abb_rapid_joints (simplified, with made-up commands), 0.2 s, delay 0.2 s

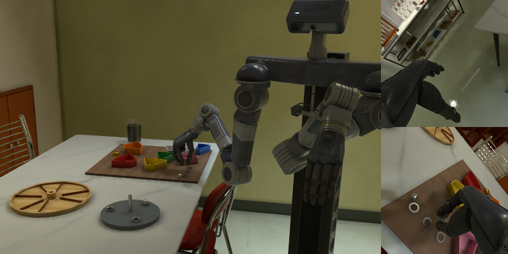R joints 91 11 28 116 30 -108 -54, 46 -528 59, -1 0 -100, 63 -78 0, 11, tips 14 26 125, 24 49 125, 6 53 126, -10 41 58, -22 41 52. L joints -48 65 48 110 -48 -106 -30, 494 144 243, 0 0 -100, -100 -1 0, 96, tips 15 12 123, 21 -106 124, 4 -106 125, -12 -107 122, -28 -104 102. Torso joints 583. Base. Camera 1435 371 627, -82 -51 -25, -53 85 1
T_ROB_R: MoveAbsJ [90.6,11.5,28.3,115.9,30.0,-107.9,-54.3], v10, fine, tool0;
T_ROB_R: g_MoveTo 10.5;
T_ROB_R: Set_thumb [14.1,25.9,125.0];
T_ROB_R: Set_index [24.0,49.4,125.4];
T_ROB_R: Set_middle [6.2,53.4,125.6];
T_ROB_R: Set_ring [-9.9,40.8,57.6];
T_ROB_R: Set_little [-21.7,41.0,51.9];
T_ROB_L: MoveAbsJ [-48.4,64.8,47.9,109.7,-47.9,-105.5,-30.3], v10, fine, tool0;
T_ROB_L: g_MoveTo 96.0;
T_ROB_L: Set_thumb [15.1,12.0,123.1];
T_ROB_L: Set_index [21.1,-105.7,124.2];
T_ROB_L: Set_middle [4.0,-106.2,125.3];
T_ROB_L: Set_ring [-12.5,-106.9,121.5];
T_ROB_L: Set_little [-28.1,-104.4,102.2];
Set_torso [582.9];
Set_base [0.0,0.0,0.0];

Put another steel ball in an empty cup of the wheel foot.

T_ROB_R: MoveAbsJ [89.3,11.4,27.8,117.0,28.5,-106.9,-50.9], v40, fine, tool0;
T_ROB_R: g_MoveTo 0.0;
T_ROB_R: Set_thumb [14.7,28.9,124.8];
T_ROB_R: Set_index [24.0,49.0,125.3];
T_ROB_R: Set_middle [5.9,52.4,125.1];
T_ROB_R: Set_ring [-9.9,41.3,57.3];
T_ROB_R: Set_little [-21.4,41.1,51.7];
